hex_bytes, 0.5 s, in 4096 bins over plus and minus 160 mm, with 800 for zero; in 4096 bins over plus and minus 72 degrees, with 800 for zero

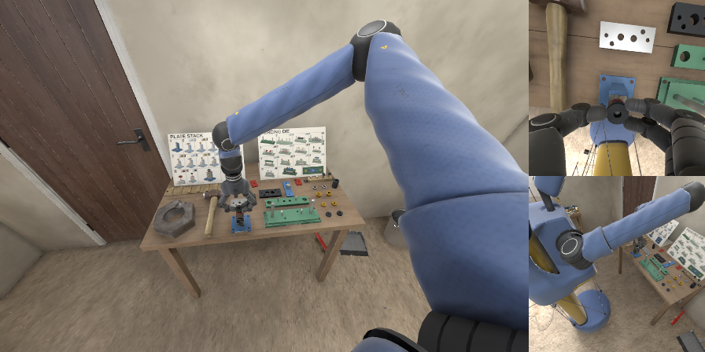R -112 595 514, 2 100 0, 99 -2 16, 23, tips 0 -25 158, 15 21 160, -15 21 160. Base. Head -14 38. Camera 1499, 0 62 78, 100 0 0

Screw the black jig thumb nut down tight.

8078038037FE7D7DF5F18800800800800800800800800800800800800800800
